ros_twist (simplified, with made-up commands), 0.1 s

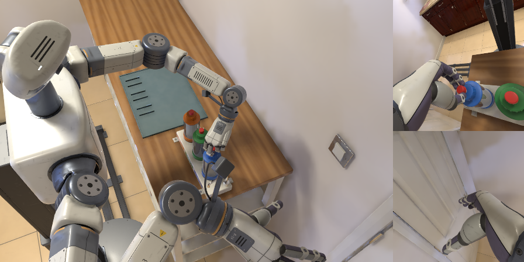R 435 -504 666, 88 0 -48, 6 -99 12, 96, tips 15 -12 123, 21 106 124, 4 106 125, -13 107 122, -28 104 102. L 503 -23 217, 0 0 -100, 81 59 0, 13, tips 15 -32 124, 24 -60 125, 6 -60 125, -10 -42 56, -22 -42 51. Base. Camera 183 -637 1269, 23 54 -81, 93 -37 1

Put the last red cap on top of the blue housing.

right_twist: {linear: {x: 0.000, y: 0.000, z: 0.000}, angular: {x: 0.00, y: 0.00, z: 0.00}}
right_gripper: {position: 0.096}
right_thumb: {thumb_x: 0.000, thumb_y: 0.000, thumb_z: 0.000}
right_index: {index_x: 0.000, index_y: 0.000, index_z: 0.000}
right_middle: {middle_x: 0.000, middle_y: 0.000, middle_z: 0.000}
right_ring: {ring_x: 0.000, ring_y: 0.000, ring_z: 0.000}
right_little: {little_x: 0.000, little_y: 0.000, little_z: 0.000}
left_twist: {linear: {x: 0.002, y: 0.001, z: -0.019}, angular: {x: 0.00, y: 0.00, z: 0.00}}
left_gripper: {position: 0.000}
left_thumb: {thumb_x: 0.000, thumb_y: 0.000, thumb_z: 0.000}
left_index: {index_x: 0.000, index_y: 0.000, index_z: 0.000}
left_middle: {middle_x: 0.000, middle_y: 0.000, middle_z: 0.000}
left_ring: {ring_x: 0.000, ring_y: 0.000, ring_z: 0.000}
left_little: {little_x: 0.000, little_y: 0.000, little_z: 0.000}
cmd_vel: {linear: {x: 0.000, y: 0.000}, angular: {z: 0.00}}
